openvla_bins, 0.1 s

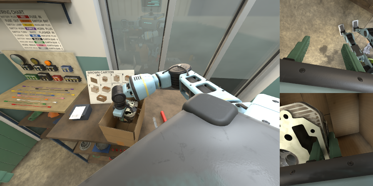R -111 162 607, -2 75 66, -24 64 -73, 12. L -444 260 280, 2 74 67, 99 -8 7, 70. Base. Head -35 42. Camera 662, 0 -75 -67

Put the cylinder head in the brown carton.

128 137 136 128 128 128 0 128 128 128 128 128 128 161 128 128 128 128 128
